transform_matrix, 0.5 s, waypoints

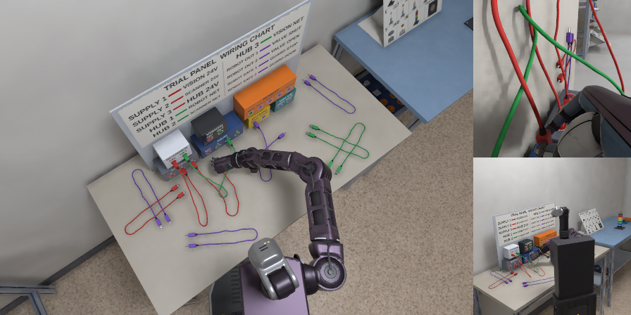R 553 138 47, 60 42 -68, -57 82 0, 4, tips 13 27 104, 14 49 106, 5 38 53, -9 36 47, -19 35 43. Base. Camera 41 86 1322, 38 -3 -92, -9 -100 -1
matrix: -0.562 -0.566 0.603 0.553 -0.384 0.824 0.416 0.138 -0.732 0.002 -0.681 0.047; gripper: 0.004; thumb: 0.013 0.027 0.104; index: 0.014 0.049 0.106; middle: 0.005 0.038 0.053; ring: -0.009 0.036 0.047; little: -0.019 0.035 0.043
base: 0.000 0.000 0.000

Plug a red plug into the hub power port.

matrix: -0.589 -0.564 0.579 0.562 -0.397 0.826 0.401 0.141 -0.704 0.006 -0.710 0.045; gripper: 0.000; thumb: 0.014 0.039 0.101; index: 0.015 0.037 0.101; little: -0.018 0.035 0.043
